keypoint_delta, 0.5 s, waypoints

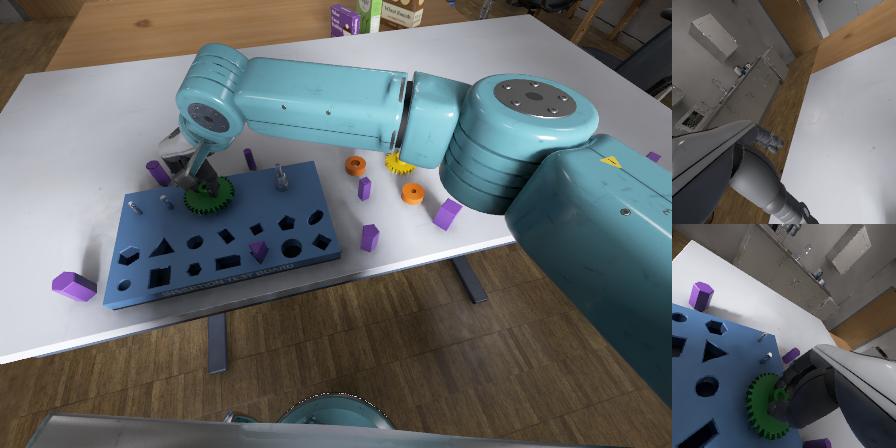R -220 364 316, 0 100 2, -88 -1 47, 15, tips 15 32 124, 21 62 125, 4 62 125. L -503 206 217, 0 100 0, 87 0 -49, 96, tips 15 12 123, 21 -106 124, 4 -106 125. Camera 428, 0 83 55, 100 0 0

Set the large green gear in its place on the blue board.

R500513501487500507513501493t501515496i499490497m500495498 L500500500
